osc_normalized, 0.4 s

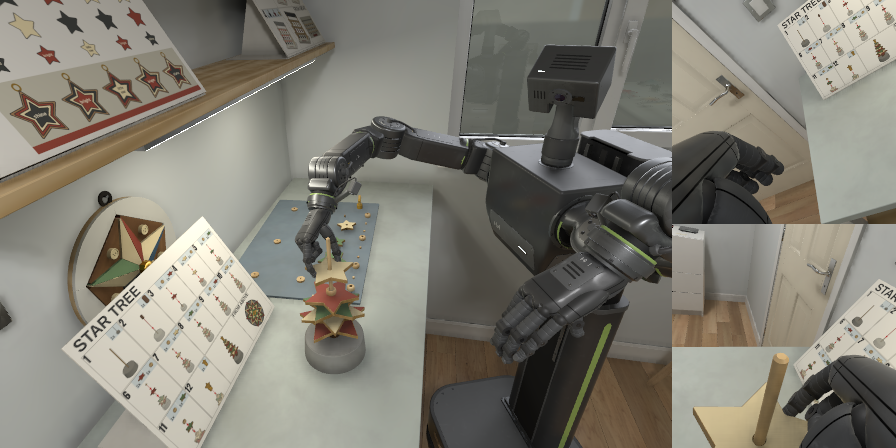R 580 82 230, -25 38 -89, 84 54 0, 34, tips 13 7 105, 12 69 105, 5 38 53, -8 36 47, -18 35 43. L 363 438 345, 0 0 -100, -100 0 0, 81, tips 13 10 103, 18 -89 104, 3 -90 105, -11 -90 102, -24 -88 86. Base. Camera 635 746 704, -11 -86 -49, -99 15 -5

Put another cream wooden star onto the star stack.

[0.003, -0.004, -0.174, 0.000, 0.000, 0.000, 0.53, 0.000, 0.000, 0.000, 0.000, 0.000, 0.000, 0.000, 0.000, 0.000, 0.000, 0.000, 0.000, 0.000, 0.000, 0.000, 0.000, 0.000, 0.000, 0.000, 0.000, 0.000, -1.00, 0.000, 0.000, 0.000, 0.000, 0.000, 0.000, 0.000, 0.000, 0.000, 0.000, 0.000, 0.000, 0.000, 0.000, 0.000, 0.000, 0.000, 0.000]
